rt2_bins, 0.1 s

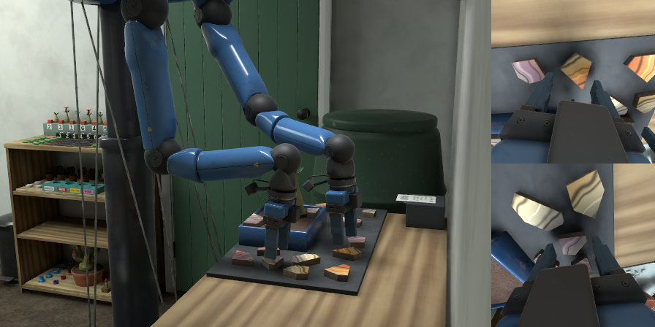R 413 -222 60, -10 1 -100, -10 -100 0, 65. L 557 -93 64, 9 -2 -100, -26 -97 0, 67. Base. Camera 782 -1490 546, -32 92 -20, 94 33 -1

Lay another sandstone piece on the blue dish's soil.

0 128 128 128 128 128 128 78 129 128 128 128 128 128 73 128 128 128
